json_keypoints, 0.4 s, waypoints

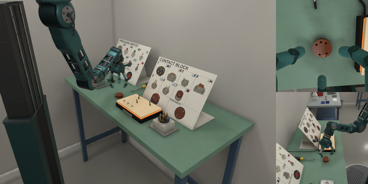R 305 392 90, 2 3 -100, -11 -99 -3, 70, tips 0 -44 152, 38 22 153, -38 22 153. Base. Camera 288 -900 650, 10 90 -43, 99 -11 -1
{"arm": {"points": [302.8, 388.4, 209.7, 309.6, 436.9, 91.2, 300.1, 347.1, 88.3], "thumb": [0.0, -43.6, 152.4], "index": [37.5, 21.7, 152.6], "middle": [-37.6, 21.7, 152.9]}, "base": [0.0, 0.0, 0.000]}

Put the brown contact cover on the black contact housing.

{"arm": {"points": [304.3, 392.0, 185.2, 309.4, 437.5, 65.4, 299.8, 347.2, 65.1], "thumb": [0.0, -42.6, 152.4], "index": [36.7, 21.1, 152.6], "middle": [-36.3, 20.6, 152.4]}}
